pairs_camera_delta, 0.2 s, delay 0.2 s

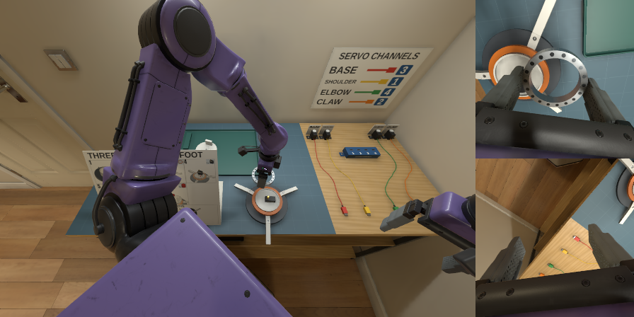R 345 162 335, 0 62 79, -73 -54 42, 94. L 101 63 679, 0 62 79, 30 -75 59, 87. Base. Head 43 52. Camera 1479, 0 -62 -79

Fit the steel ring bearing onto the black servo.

R: position x=+0 y=+0 z=+0 rotation rx=+0.1 ry=+0.0 rz=+0.0 | L: position x=+17 y=+78 z=-19 rotation rx=-0.4 ry=+0.8 rz=+1.1 grip=-10 | base forward=+0 left=+0 turn_left=+0.0 | head pan=-0.1 tilt=+0.0
